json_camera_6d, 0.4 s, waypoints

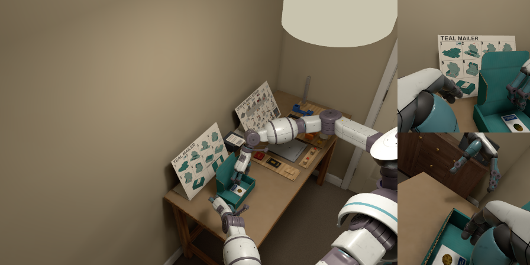R 257 265 1760, 8 74 67, -65 54 -53, 71, tips 22 12 153, 30 104 155, 6 104 154. L 147 388 1580, 32 22 92, 77 50 -39, 119, tips 21 14 152, 30 -130 153, 6 -130 155. Base. Camera 1493, -8 -74 -66
{"right": {"position": [0.257, 0.265, 1.760], "rotation": [0.753, 0.395, -0.526, -0.654, 0.541, -0.529], "gripper": 0.071, "thumb": [0.022, 0.012, 0.153], "index": [0.030, 0.104, 0.155], "middle": [0.006, 0.104, 0.154]}, "left": {"position": [0.147, 0.388, 1.580], "rotation": [0.551, -0.834, 0.013, 0.771, 0.504, -0.390], "gripper": 0.119, "thumb": [0.021, 0.014, 0.152], "index": [0.030, -0.130, 0.153], "middle": [0.006, -0.130, 0.155]}, "base": [0.000, 0.000, 0.000]}

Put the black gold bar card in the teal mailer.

{"right": {"position": [0.385, 0.187, 1.827], "rotation": [0.726, 0.411, -0.551, -0.683, 0.523, -0.510], "gripper": 0.072, "thumb": [0.022, 0.012, 0.153], "index": [0.030, 0.104, 0.155], "middle": [0.006, 0.104, 0.154]}, "left": {"position": [0.147, 0.388, 1.580], "rotation": [0.552, -0.834, 0.015, 0.771, 0.504, -0.390], "gripper": 0.119, "thumb": [0.021, 0.013, 0.152], "index": [0.030, -0.130, 0.153], "middle": [0.006, -0.130, 0.155]}, "base": [0.000, 0.000, 0.000]}
